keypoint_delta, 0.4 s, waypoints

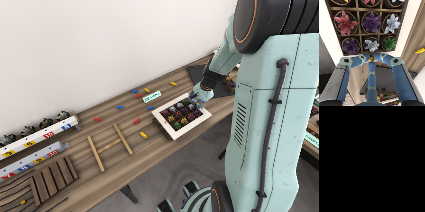R 194 592 498, -5 98 21, -7 -21 98, 13, tips 0 -14 146, 13 7 147, -12 7 146. Base. Camera 657, 0 78 63, 100 0 0

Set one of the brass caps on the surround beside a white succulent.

R499499502503502489502501503t500497500i502501500m496502500 B500500500
